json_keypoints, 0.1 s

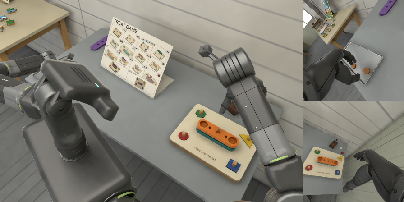R 454 -112 459, 0 0 -100, 100 0 0, 96, tips 15 -12 123, 21 106 124, 4 106 125, -13 107 122, -28 104 102. L 130 720 86, 0 -1 -100, -12 -99 1, 39, tips 15 -20 124, 23 -74 125, 6 -74 125, -10 -40 66, -21 -39 59. Base. Camera -32 -346 1010, 39 52 -76, 81 -59 1
{"right": {"points": [453.3, -111.9, 579.4, 395.5, -111.5, 459.3, 511.5, -111.7, 459.5], "thumb": [14.9, -12.1, 123.1], "index": [21.1, 105.7, 124.2], "middle": [3.9, 106.3, 125.3], "ring": [-12.6, 106.7, 121.6], "little": [-28.2, 104.4, 102.2]}, "left": {"points": [129.8, 720.4, 206.1, 126.7, 690.4, 86.3, 133.7, 748.7, 85.9], "thumb": [15.2, -19.9, 124.4], "index": [23.5, -73.5, 125.0], "middle": [6.4, -73.6, 125.4], "ring": [-10.0, -40.3, 65.7], "little": [-20.9, -39.0, 59.4]}, "base": [0.0, 0.0, 0.000]}

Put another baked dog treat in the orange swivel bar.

{"right": {"points": [453.4, -112.0, 579.4, 395.6, -111.6, 459.3, 511.6, -111.7, 459.5], "thumb": [14.9, -12.0, 123.1]}, "left": {"points": [105.7, 759.5, 202.7, 104.2, 730.7, 82.6, 107.7, 789.2, 82.8], "thumb": [15.4, -19.8, 124.7], "index": [23.5, -73.6, 125.0], "middle": [6.4, -73.6, 125.5], "ring": [-10.1, -40.4, 65.8], "little": [-20.5, -39.0, 59.7]}, "base": [-0.2, -0.1, 0.000]}
